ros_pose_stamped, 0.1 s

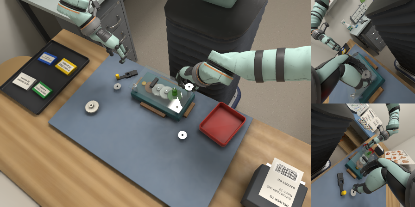R 392 -169 959, 0 0 -100, 0 100 0, 35, tips 13 16 105, 18 63 106, 3 63 106. L 355 90 919, 0 2 -100, 10 99 2, 20, tips 12 -23 104, 19 -56 106, 3 -55 105. Base. Camera 734 285 1558, -37 -34 -86, -55 83 -10
right_pose: {position: {x: 0.3915, y: -0.1694, z: 0.9590}, orientation: {x: 0.000, y: -1.000, z: -0.001, w: 0.001}}
right_gripper: {position: 0.0346}
right_thumb: {thumb_x: 0.0130, thumb_y: 0.0157, thumb_z: 0.1050}
right_index: {index_x: 0.0175, index_y: 0.0627, index_z: 0.1055}
right_middle: {middle_x: 0.0033, middle_y: 0.0630, middle_z: 0.1057}
left_pose: {position: {x: 0.3548, y: 0.0897, z: 0.9186}, orientation: {x: -0.049, y: -0.999, z: -0.009, w: 0.000}}
left_gripper: {position: 0.0203}
left_thumb: {thumb_x: 0.0123, thumb_y: -0.0228, thumb_z: 0.1041}
left_index: {index_x: 0.0186, index_y: -0.0564, index_z: 0.1058}
left_middle: {middle_x: 0.0033, middle_y: -0.0551, middle_z: 0.1049}
base: {forward: 0.0000, left: 0.0000, turn_left: 0.000}

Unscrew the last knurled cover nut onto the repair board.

right_pose: {position: {x: 0.3922, y: -0.1697, z: 0.9585}, orientation: {x: 0.000, y: -1.000, z: 0.000, w: 0.002}}
right_gripper: {position: 0.0345}
right_thumb: {thumb_x: 0.0131, thumb_y: 0.0151, thumb_z: 0.1050}
right_index: {index_x: 0.0176, index_y: 0.0626, index_z: 0.1055}
right_middle: {middle_x: 0.0033, middle_y: 0.0631, middle_z: 0.1057}
left_pose: {position: {x: 0.3539, y: 0.0892, z: 0.9184}, orientation: {x: 0.142, y: -0.990, z: -0.004, w: 0.001}}
left_gripper: {position: 0.0057}
left_thumb: {thumb_x: 0.0144, thumb_y: -0.0367, thumb_z: 0.1002}
left_index: {index_x: 0.0175, index_y: -0.0448, index_z: 0.1025}
left_middle: {middle_x: 0.0035, middle_y: -0.0514, middle_z: 0.1037}
base: {forward: 0.0000, left: 0.0001, turn_left: 0.001}
